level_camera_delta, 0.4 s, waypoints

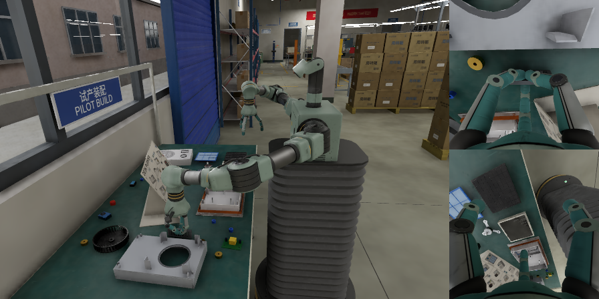R 128 498 1592, 0 100 0, 52 0 -85, 138, tips 0 -77 147, 67 38 147, -67 38 147. L -198 689 902, 0 100 0, -95 0 -32, 5, tips 0 10 144, 6 -2 145, -15 -6 146. Base. Camera 1545, -1 36 93, 100 3 0

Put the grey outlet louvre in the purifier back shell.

R500500500500500500469t500513500i484491500m516491500 L540451565500546500495t500491495i482508488m520509489 B500500500
